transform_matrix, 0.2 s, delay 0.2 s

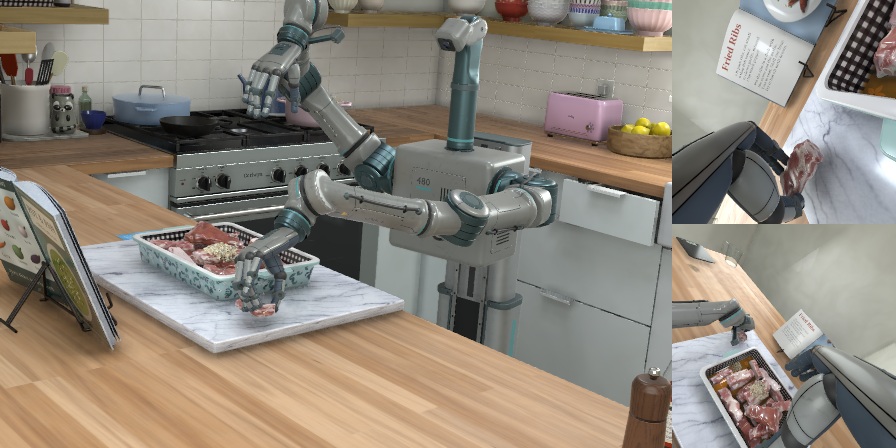R 513 -147 342, 0 0 -100, 99 13 0, 93, tips 15 -10 122, 21 103 119, 4 105 123, -13 105 119, -28 101 98. L 808 82 62, 25 30 -92, -92 38 -13, 33, tips 14 -16 122, 21 -66 123, 4 -62 123, -12 -58 120, -28 -91 104. Camera 2005 1164 627, -77 -59 -25, -62 78 6
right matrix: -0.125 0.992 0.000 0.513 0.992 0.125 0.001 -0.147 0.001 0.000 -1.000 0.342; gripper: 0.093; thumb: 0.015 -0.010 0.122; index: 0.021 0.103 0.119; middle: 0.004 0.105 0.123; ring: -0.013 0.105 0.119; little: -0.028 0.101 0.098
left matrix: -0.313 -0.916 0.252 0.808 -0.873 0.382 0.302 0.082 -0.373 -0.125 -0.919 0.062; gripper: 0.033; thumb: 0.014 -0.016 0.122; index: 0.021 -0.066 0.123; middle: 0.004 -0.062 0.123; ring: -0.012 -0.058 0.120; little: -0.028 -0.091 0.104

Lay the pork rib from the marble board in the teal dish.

right matrix: -0.125 0.992 0.000 0.513 0.992 0.125 0.001 -0.148 0.001 0.000 -1.000 0.342
left matrix: -0.325 -0.907 0.266 0.777 -0.872 0.397 0.288 0.049 -0.367 -0.138 -0.920 0.110; gripper: 0.018; thumb: 0.014 -0.029 0.120; index: 0.020 -0.060 0.122; middle: 0.004 -0.060 0.122; ring: -0.012 -0.059 0.120
